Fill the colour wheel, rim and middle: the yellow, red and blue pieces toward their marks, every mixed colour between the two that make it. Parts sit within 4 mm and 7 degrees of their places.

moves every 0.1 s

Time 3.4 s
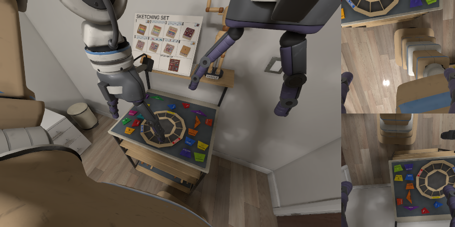C546 R531530289500600500413500549126t500426646i500574647e561483241 L482556293500600500587500451126t500575646i500426647e433490318

B498503485
B497504474
B496506463
B494508453
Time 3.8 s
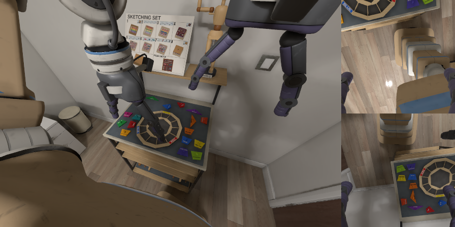C546 R531530289500600500413500549126t500426646i500574647e561483241 L482556293500600500587500451126t500575646i500426647e433490318

B493509445
B493510438
B492511432
B491512427
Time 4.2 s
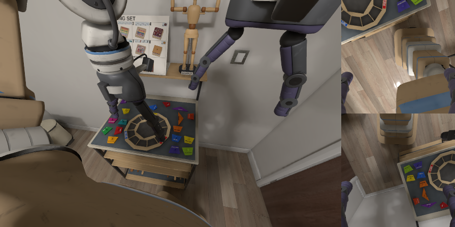C546 R531530289500600500413500549126t500426646i500574647e561483241 L482556293500600500587500451126t500575646i500426647e433490318

B491513422
B491513420
B491513419
B491513420
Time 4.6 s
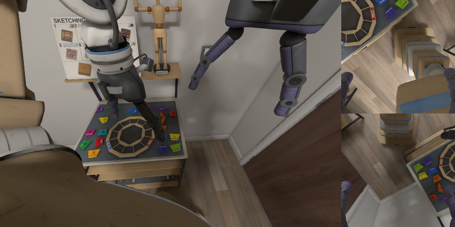C546 R531530289500600500413500549126t500426646i500574647e561483241 L482556293500600500587500451126t500575646i500426647e433490318

B491513423
B491513425
B492511432
B493510437
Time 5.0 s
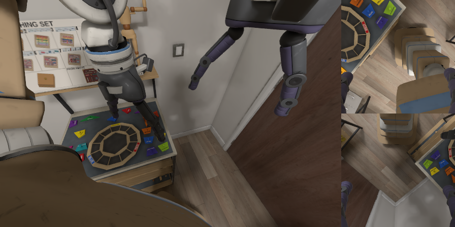C546 R531530289500600500413500549126t500426646i500574647e561483241 L482556293500600500587500451126t500575646i500426647e433490318

B494509447
B494508454
B495506462
B497504473
